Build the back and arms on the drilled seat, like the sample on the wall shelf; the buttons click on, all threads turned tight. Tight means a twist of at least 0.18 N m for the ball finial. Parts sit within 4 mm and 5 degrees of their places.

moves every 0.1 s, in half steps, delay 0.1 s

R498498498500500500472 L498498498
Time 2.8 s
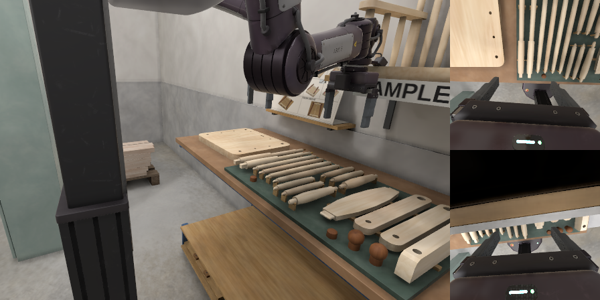C519 R578535417500600500543500410110e516499353 L529535481500600500543500410110e466438506

R498510502498500496500 L488504497502500500500
R499526508497502488500 L470514498504502502500
R499534508497502482500 L450528496508502505500
R498530504502502478500 L434538495510502505500
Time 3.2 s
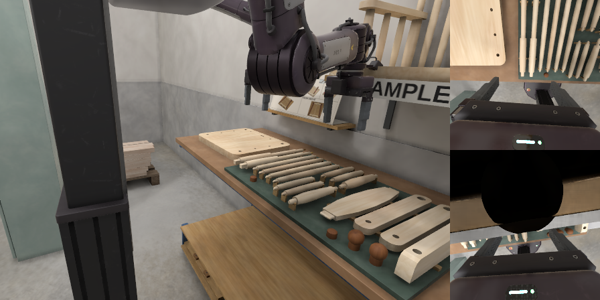C519 R578540419508600498542495409087e518500349 L523539481498600503542503409110e463439506

R496518496506500474500 L424548492510504505500
R497500486512498473500 L421554488509506507500
R498482478516498473500 L423558482507506507500
R498466474518498475500 L428562478507506507500e496522496
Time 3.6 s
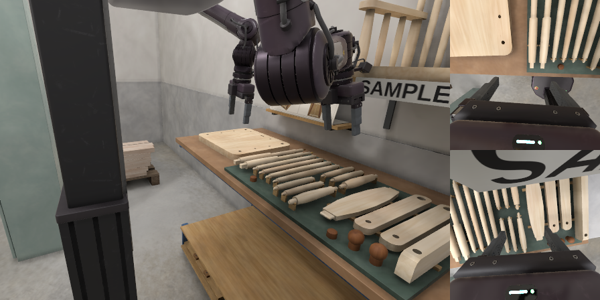C519 R578541417528596505541493409082e518502335 L506551479494599509538511408110e457443506

R500452480518498481500 L432566475506506506500e504524494
R503442490515498485500 L436568473504508506500
R510432503511498491500 L436570471504508506500
R513424515506498496500 L440570469504508506500
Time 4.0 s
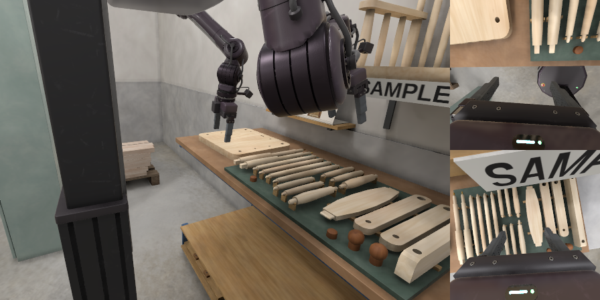C519 R579528414538591516542498409082e518502327 L492566473489598514532516407110e458450505

R513430517504498498500 L444572467504510504500
R509448513502498500500 L447572466504512502500
R506472506 L449572460504512502500e524546476
R502488500 L453572456504512502500e528548472
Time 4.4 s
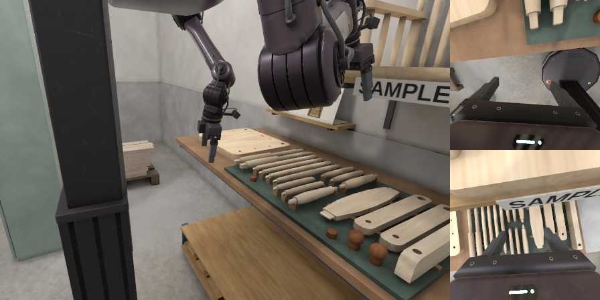C519 R581517418538591518543500410082e519501334 L480583467488598517524520405110e461460501

L459570457502512500500e522550470
L463564459502512500500e512550471
L473550466500510498500e498544474
L480534474500508498500e491532481
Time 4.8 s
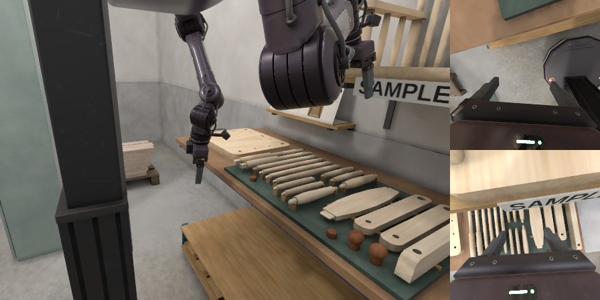C519 R581517418538591518543500410082e519501334 L472597458489597520516521404110e464471494

L489518485
L497506492500502500500
hold
hold
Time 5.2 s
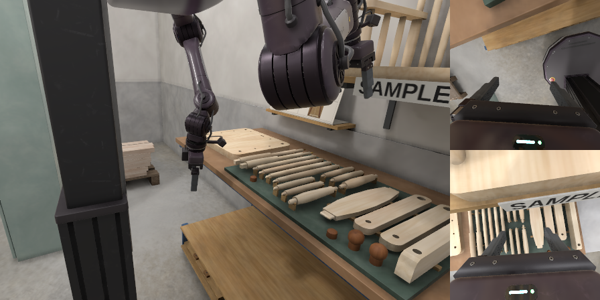C519 R581517418538591518543500410082e519502335 L471599456490597520513521403110e464473492

hold
hold
hold
R496498494 L498498498
hold
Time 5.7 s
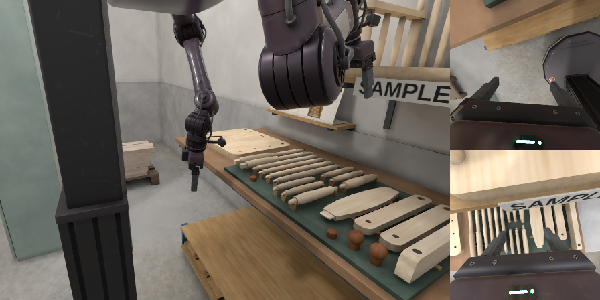C519 R581517418538591518543500410082e519502334 L471599456490597520514521403110e464473493

L498498498
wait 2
B499499501
B494492509
B485481523
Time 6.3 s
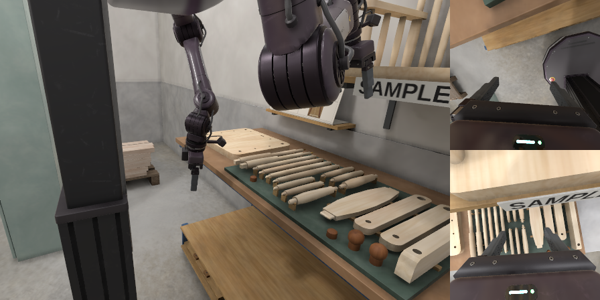C519 R581517418538591518543500410082e519502333 L471599456490597520514521403110e462473491

B476468537
B469460546
B467457550
B469459547
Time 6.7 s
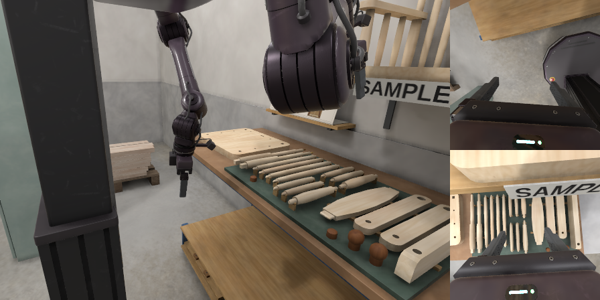C519 R571517414536591523553500416082e520502321 L457599439487597519525521406110e443473471

B474465540
B482476528
B492489513
hold
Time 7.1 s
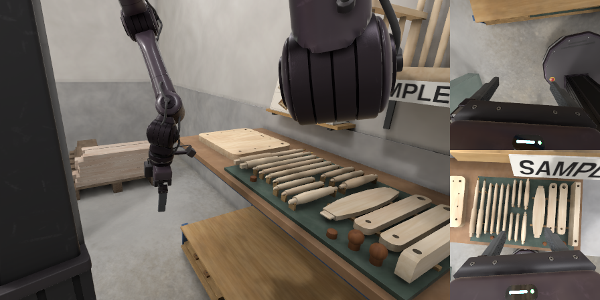C519 R563517408533590527562500422082e522502314 L447599421485597518535522409110e432473455

hold
hold
hold
hold
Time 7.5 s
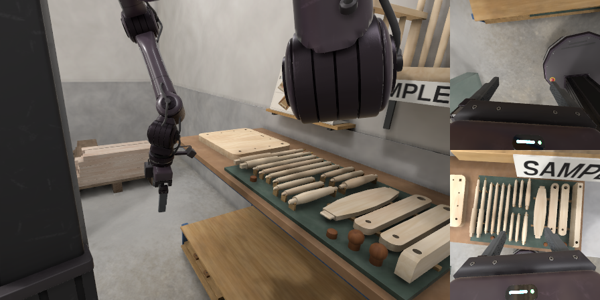C519 R564517411533591526562500422082e522502314 L448600423485597517535521409110e432473456

hold
hold
hold
hold
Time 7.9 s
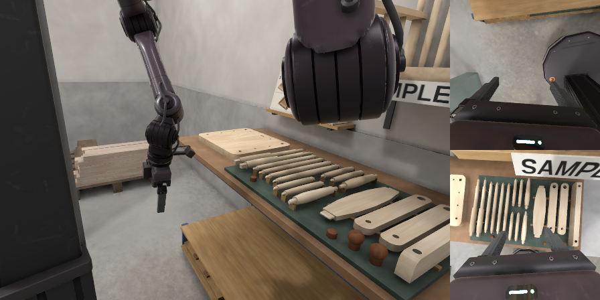C519 R563517409533591526562500422082e522502314 L447599422485597517535522409110e432473456

hold
R498502496 L498502496
R498512494e500512502 L498512496e500514500
R500524494e500526504 L498522496e500526500
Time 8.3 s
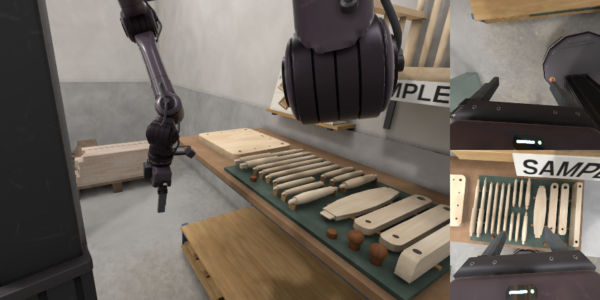C519 R563517409533591526562500422082e522503314 L447600422485597517535521409110e432474456

R500532498e500536504 L500532498e500534502
R500540500e500540502 L500542500e502540500
R500550498e500542498 L500550500e504548496
R498548496e500542498 L498548498e502546496
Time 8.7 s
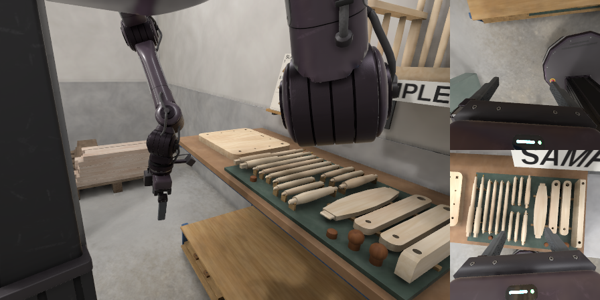C519 R564526409533591526562500422082e522511314 L447609422485597517535521409110e433483455

R498540496e500540502 L500540496e502542498
R500538496e500540504 L500538496e502540500
R500540498e500540504 L500538498e502540500
R500540498e500540502 L498540498e500540500
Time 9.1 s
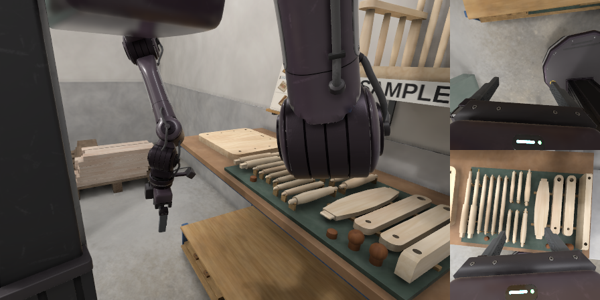C519 R563536409533591526562500422082e522520313 L447618422485597517535521409110e433493455

R500536498e500540504 L500538498e500540500
R498538496e500540502 L500540498e500540500
R498536498e500540502 L500536498e500538500
R500538498e500540502 L498538498e502540500
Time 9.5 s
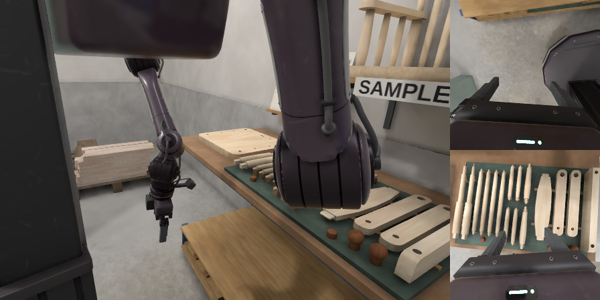C519 R563545409533591526562500422082e522529313 L447627422485597517535521409110e433501455

R500540498e500540502 L500540500e502540500
R500538496e500540504 L500536498e500538502
R500538496e500540502 L500536498e500540500
R498536498e500540504 L500538498e500540500
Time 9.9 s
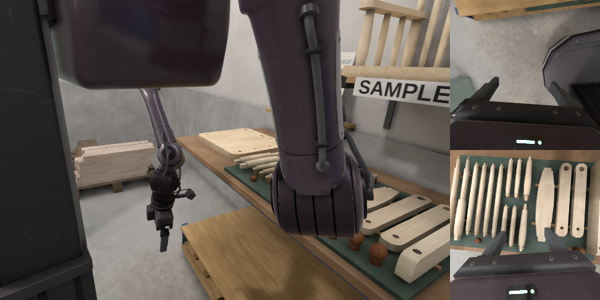C519 R564554409533591526562500422082e522538313 L447636422485597517535521409110e433510455

R498540498e500540502 L498540498e502542500
R500538498e500540502 L498540498e502540500
R500538498e500540502 L500538500e500540500
R500534498e500540504 L500534498e500538502
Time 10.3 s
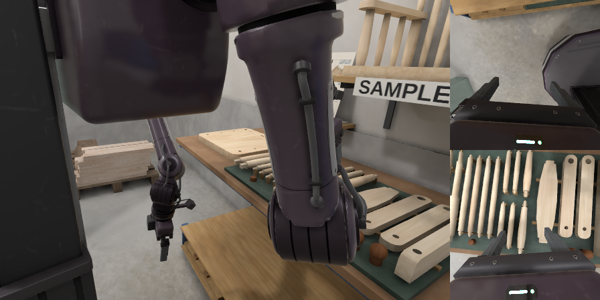C519 R563562409533591526562500422082e522547314 L447645422485597517535521409110e433519455

R498528498e499540508 L500526498e498534506
R498516496e500528506 L500516498e498522504
Re502510504 L500506498
R500500498
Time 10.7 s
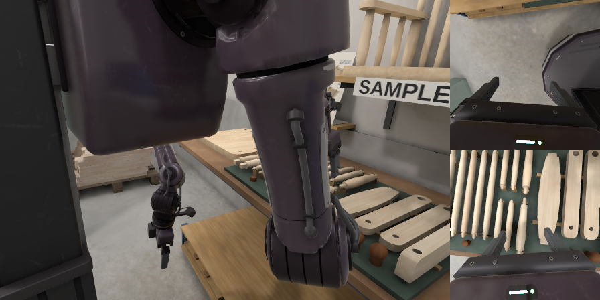C519 R563568409533591526562500422082e522553314 L447650422485597517535521409110e432524456

hold
hold
hold
R518510497498502504500
R540520497496506506500
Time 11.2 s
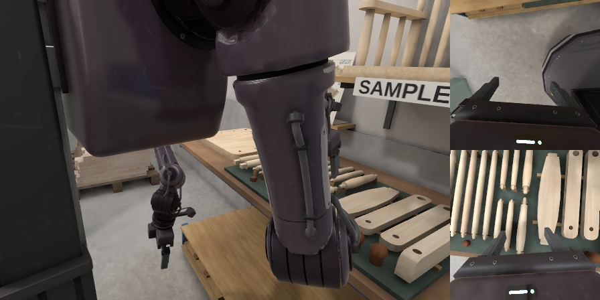C519 R564568409533591526562500422082e522552315 L447650422485597517535521409110e432524456

R562528499493508509500 L500500500
R580536500491512511500
R588540501491512513500
R590540501491512513500
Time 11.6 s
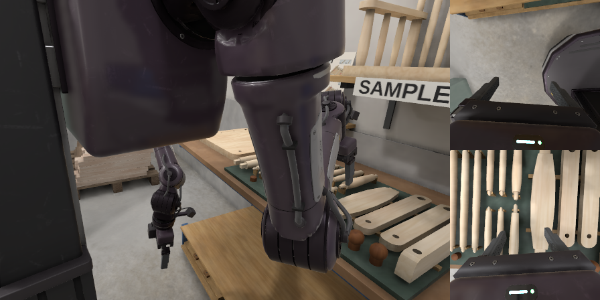C519 R579575410527595518556500417082e524550325 L447650422485597517535521409110e432524456

R584538501493512513500
R576534500493510511500
R558526499495508510500
R540516499498506506500
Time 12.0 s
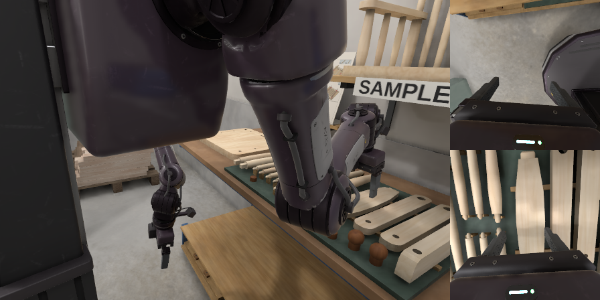C519 R597584410518598510549500413082e531544335 L448650422485597517535521409110e432524456

R518506497
hold
hold
R500498498
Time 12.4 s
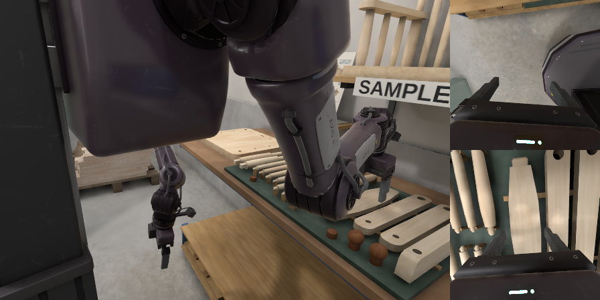C519 R600585410517598509548500412082e533542336 L447650422485597517535521409110e432524456

hold
hold
hold
R502518498
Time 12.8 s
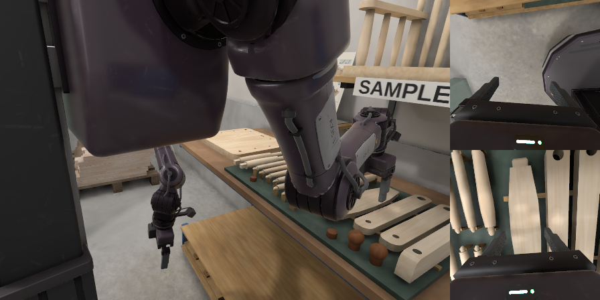C519 R600585410517598509548500412082e533542336 L447650422485597517535521409110e432524456

R504536500498500500500
R502542498
R502534498
R500518498
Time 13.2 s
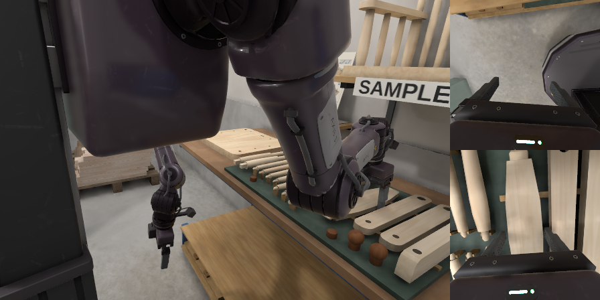C519 R601594411517598508548499412082e534542336 L448650422485597517535521409110e432524456

hold
R498498498
hold
R500498498500502500460
R500498498500502500460
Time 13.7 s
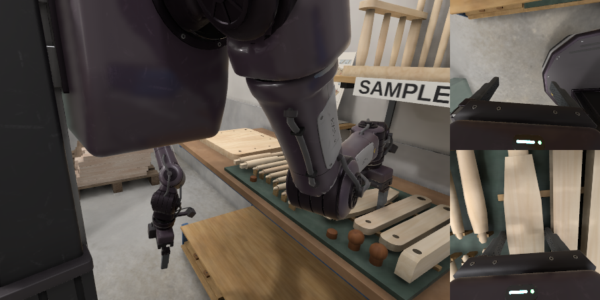C519 R601594411517598508548499412082e534542336 L447650422485597517535521409110e432524456

R498498498502500500460
hold
R498498498500500500460
R500498498500500500490
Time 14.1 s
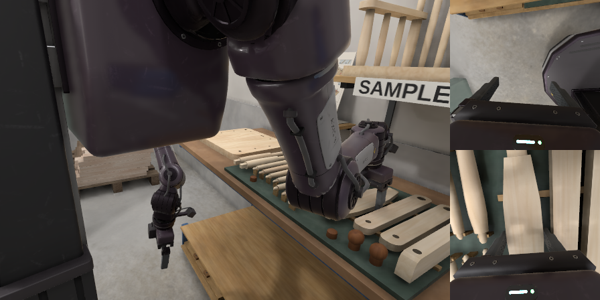C519 R601594411517598509547500412073e533542336 L448650422485597517535521409110e432524456

R500496498500500500490
R498476498500500500490
R494454500502500496500
R486436503507500491500
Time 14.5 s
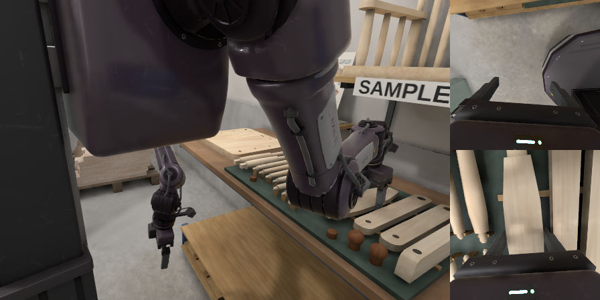C519 R601591411517598509547500412073e533542336 L448650422485597517535521409110e432524456

R475428506509502485500
R465420511512504477500
R457416515514506471500
R455418516514504471500
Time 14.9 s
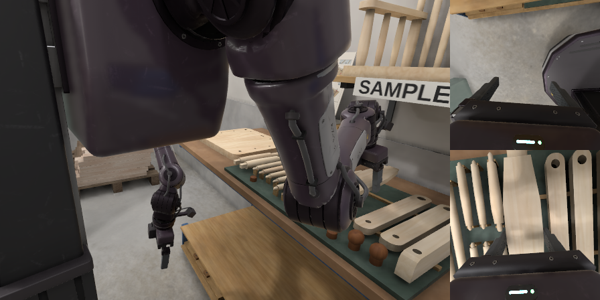C519 R595575413532594516545500411073e532546328 L447650422485597517535521409110e432524456

R459424515514504475500
R469440512512502481500
R477460506507502487500
R488480503503502492500
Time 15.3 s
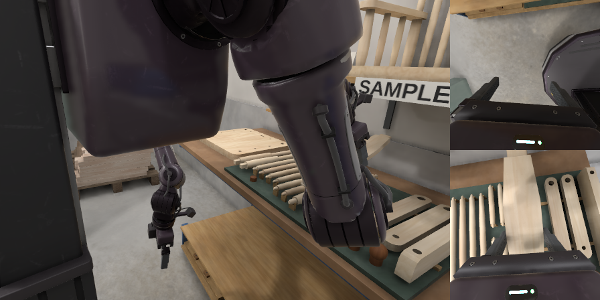C519 R587560417548585523543500410073e538545322 L447650422485597517535521409110e432524456

hold
R500496498
hold
hold
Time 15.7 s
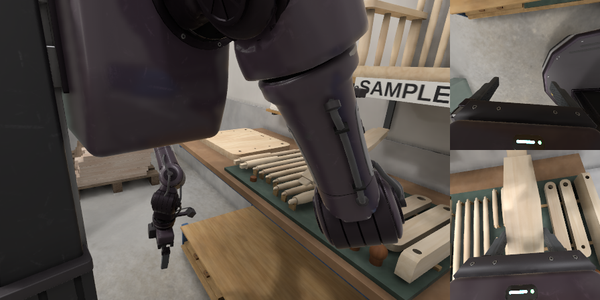C519 R586559417550584523542500409073e539544321 L448650422485597517535521409110e432524456

B501503501
B504508502
B507514503
B509520504
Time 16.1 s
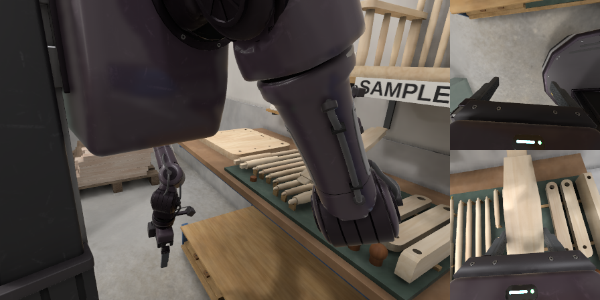C519 R585559420550584523543500409073e538544325 L446650425485597518535522409110e431524459

B511526506
B514531507
B517536508
B519541509
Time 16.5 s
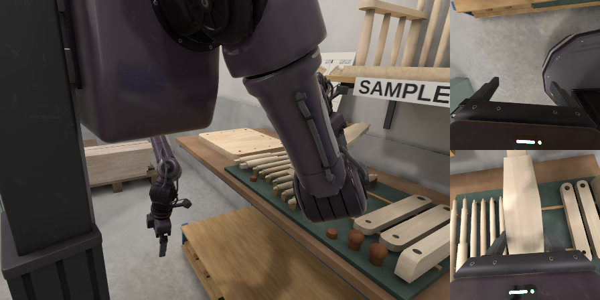C519 R579559437549584524544500410073e535544341 L441650439485597517537522410110e425524473

B520545510
L498500500 B522549511
B524553512
B525556513
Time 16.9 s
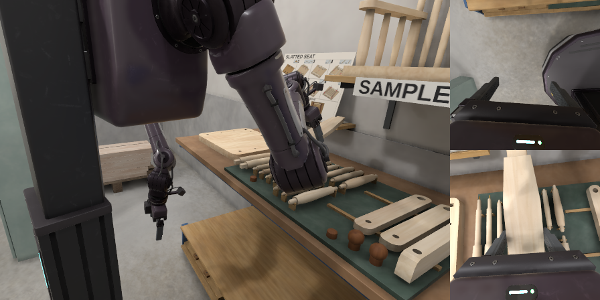C519 R570559464548584526547500412073e529544367 L432650462484597517540522411110e414524495

B526559513
B528561514
B529563514
B529565515
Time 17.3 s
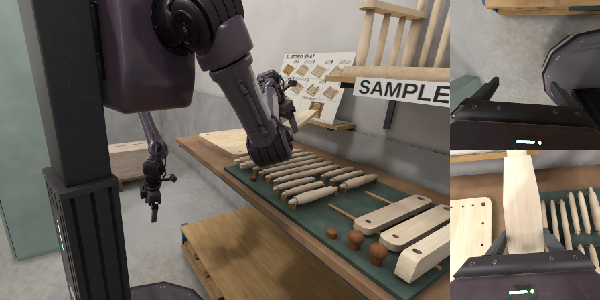C519 R558559498547584528551500414073e521544398 L419650489484597516544521413110e401524521

B529566515
B529566515
B529565515
B529565514
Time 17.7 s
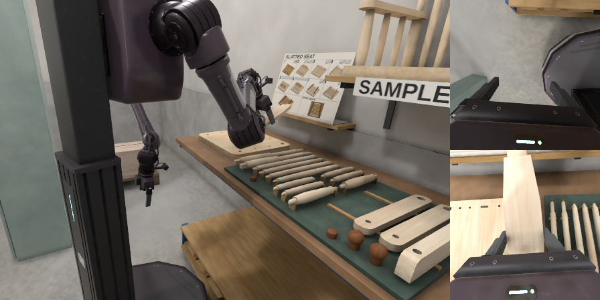C519 R542559534546584530555500416073e510544432 L404650518483597515548521415110e384524549

B529564514
B528562514
B527559514
B526557513
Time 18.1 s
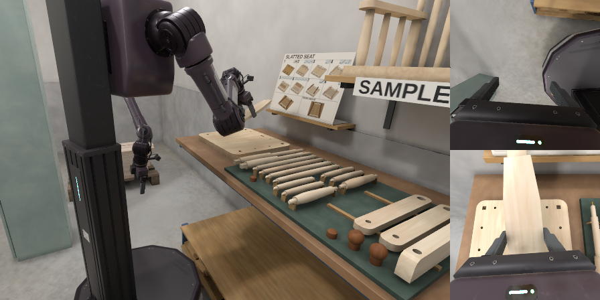C519 R526559567545584532558499419073e498544464 L389650545482597514552521417110e367524575

B524554512
B522550511
B521546510
B519542509
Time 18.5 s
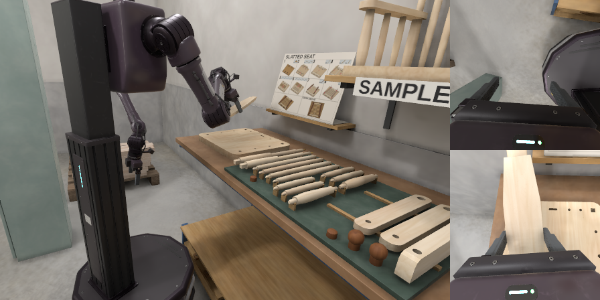C519 R511559593544584533561499421073e487544489 L376650567482597514554521419110e353524596

B517537509
B515532508
B512526506
B509521504
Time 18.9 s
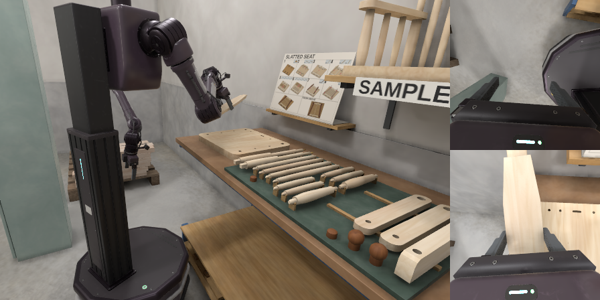C519 R502559610543584534563499422073e480544505 L366650580482597513556521420110e343524609

B507515503
B505510502
hold
hold
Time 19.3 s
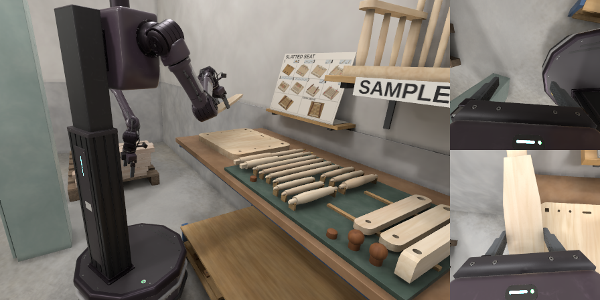C519 R499559615543584534564499423073e478544510 L364650585482597513557521421110e340524614

hold
hold
hold
hold
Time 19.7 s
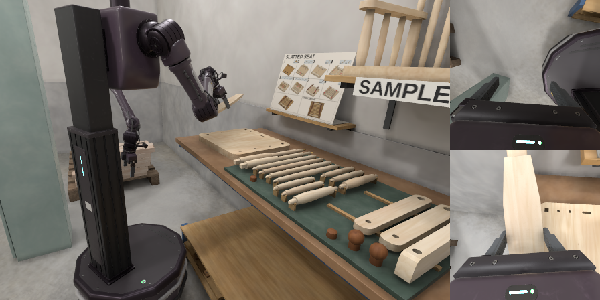C519 R499559614543584535564500423073e478544510 L364650584481597513557521421110e340524613

hold
hold
hold
R515486489504494496500
R532476478509488491500
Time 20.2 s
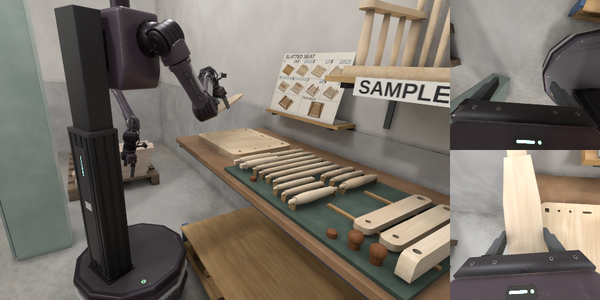C519 R499559614543583535564500423073e478544509 L364650584481597513557521421110e340524613

R549466468513484487500
R561456461517482483500
R568452455522482482500
R566454453526484480500
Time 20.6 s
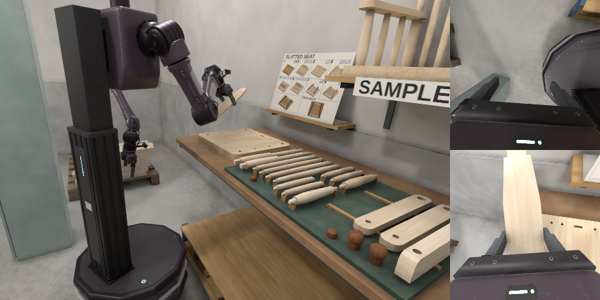C519 R511551608546574550573500432073e476549496 L364650584481597513557521421110e340524613

R562458453528488480500
R558462452530494480500
R552470452530500480500
R546476452530504480500
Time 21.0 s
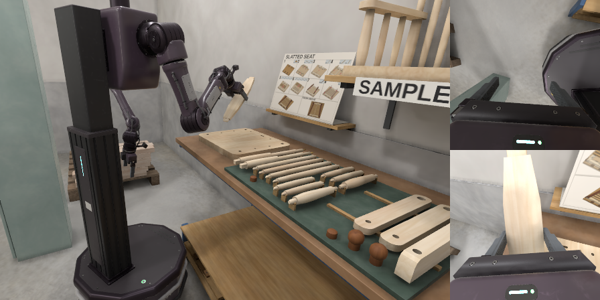C519 R524542597551554567579503438073e468552482 L364650584481597513557521421110e340524613

R540482453532508480500
R536486457530512480500
R531490460528514478500
R529492462526516478500
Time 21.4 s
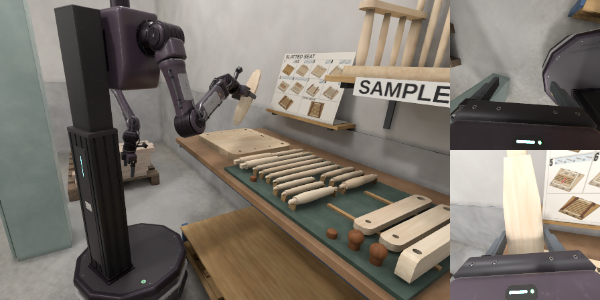C519 R533539588562530573575505434073e466550467 L364650584481597513557522421110e340524613

R527498464522518478500
R525502468520520476500
R522504470518522475500
R520508474516522475500
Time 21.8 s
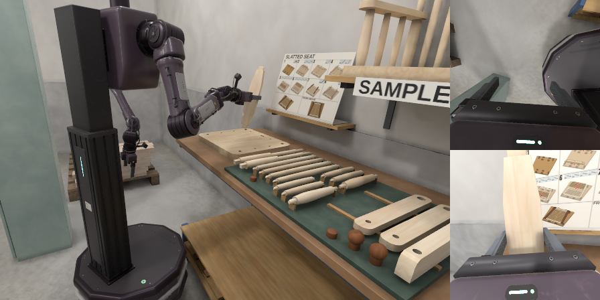C519 R539539580575506566566504425073e460551465 L364650584481597513557522421110e340524613

R518508475514520477500
R516508479512518479500
R521508488507514483500
R526508498505510488500
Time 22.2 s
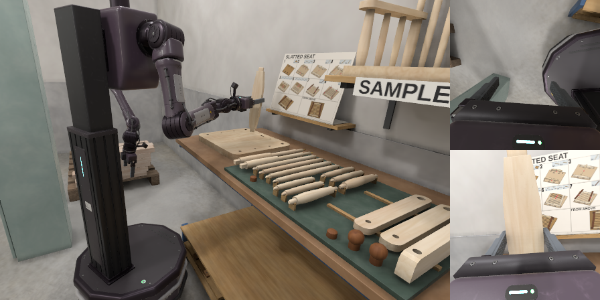C519 R543542576583487554555501416073e456553469 L364650584481597513557521421110e340524613

R535510511504506494500
R541514519502504496500
R538512521
R531508516
